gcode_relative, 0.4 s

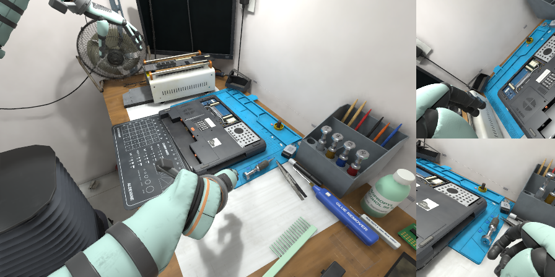R 586 -359 73, -2 43 -90, 100 5 0, 25, tips 13 13 91, 14 65 92, 5 36 62. L 523 22 273, 0 0 -100, -100 0 0, 81, tips 13 10 103, 18 -89 104, 3 -90 105. Camera 449 -592 477, 35 64 -68, 87 -49 -2

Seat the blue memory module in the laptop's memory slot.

T1 G91 G1 X-53.9 Y-9.2 Z-11.7 A0.1 B-0.1 C24.7 S26.2
T2 G91 G1 X0.3 Y0.0 Z-0.2
